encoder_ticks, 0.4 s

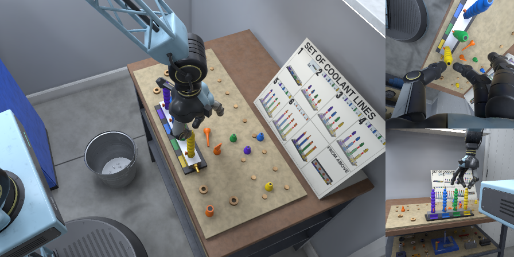R joints -24 24 -31 128 27 31 -46, 570 -22 206, 6 3 -100, 95 31 6, 13, tips 0 -19 175, 30 94 176, 0 17 177, -30 95 176. Torso joints 582. Base. Camera 298 -450 957, 30 47 -83, 84 -54 0
1780,2320,1693,3500,2361,2406,1519,13,0,-19,175,30,94,176,0,17,177,-30,95,176,582,0,0,2048

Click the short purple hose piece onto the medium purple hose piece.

1769,2408,1628,3377,2411,2477,1772,30,0,-28,176,30,118,162,0,25,178,-30,118,163,582,0,0,2048
